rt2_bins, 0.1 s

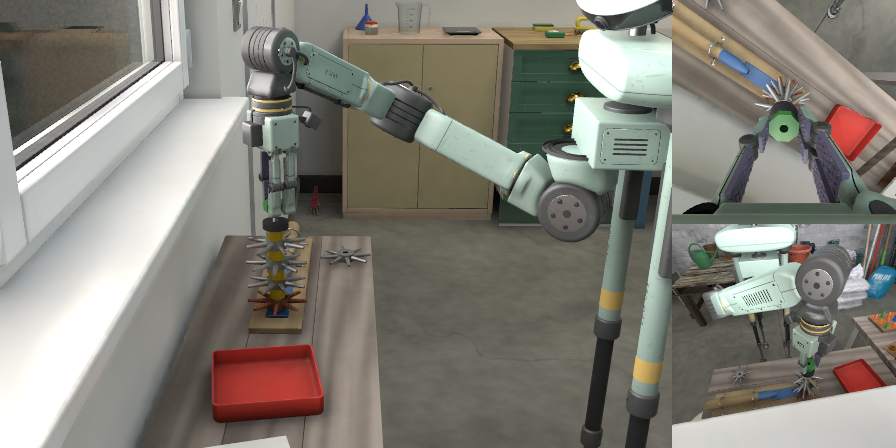R 742 154 216, 0 0 -100, -61 79 0, 34. Base. Camera 521 1411 644, 9 -93 -35, -100 -9 0

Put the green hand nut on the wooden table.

0 128 128 132 128 128 126 194 128 128 128
